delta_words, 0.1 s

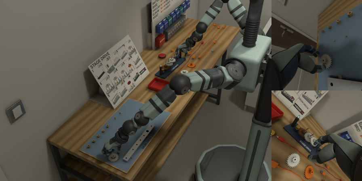R 232 1086 1726, 0 100 0, -78 -1 63, 37, tips 13 15 104, 20 64 105, 5 64 105, -9 34 55. L -188 1155 991, 0 100 0, 100 0 5, 40, tips 12 -13 104, 20 -65 105, 5 -66 105, -9 -34 55. Base. Camera 1203, -4 62 79, 100 7 0

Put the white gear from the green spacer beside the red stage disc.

R left 38 up 1 away 37 cw 3 close 1t500501500i500500500m500500500r500500500 L left 1 down 1 away 1 tipaway 0 open 1t500500500i500500500m500500500r500500500 B500500500
